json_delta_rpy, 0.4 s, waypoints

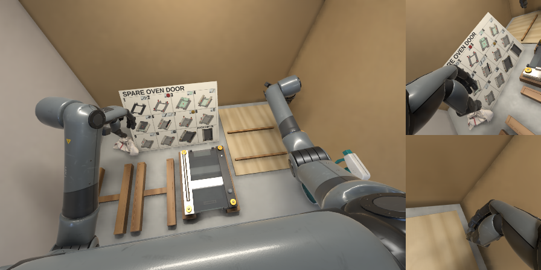R 667 -505 65, 0 0 -100, 62 -78 0, 10, tips 17 33 124, 25 60 125, 6 59 125, -13 42 57. L 502 219 198, 0 0 -100, -90 43 0, 25, tips 17 -26 123, 25 -68 124, 6 -68 124, -13 -41 67. Base. Camera 122 -11 658, 57 -8 -82, -14 -99 0

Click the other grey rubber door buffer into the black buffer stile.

{"right": {"position": {"x": -50.5, "y": 74.7, "z": 37.1}, "rotation": {"roll": -0.1, "pitch": 0.3, "yaw": 26.6}, "grip": 0.00, "thumb": {"thumb_x": 0.8, "thumb_y": 8.8, "thumb_z": -3.1}, "index": {"index_x": 0.1, "index_y": -5.3, "index_z": -1.5}, "middle": {"middle_x": 0.0, "middle_y": -4.3, "middle_z": -2.0}, "ring": {"ring_x": 0.0, "ring_y": 0.6, "ring_z": -1.3}}, "left": {"position": {"x": 0.0, "y": 0.2, "z": 0.0}, "grip": 0.28, "thumb": {"thumb_x": -0.8, "thumb_y": 0.0, "thumb_z": 0.0}, "index": {"index_x": 0.2, "index_y": -0.5, "index_z": 0.1}, "middle": {"middle_x": 0.0, "middle_y": -0.7, "middle_z": 0.4}, "ring": {"ring_x": 0.0, "ring_y": 0.0, "ring_z": 0.1}}, "base": {"forward": -0.4, "left": 0.0, "turn_left": 0.0}}
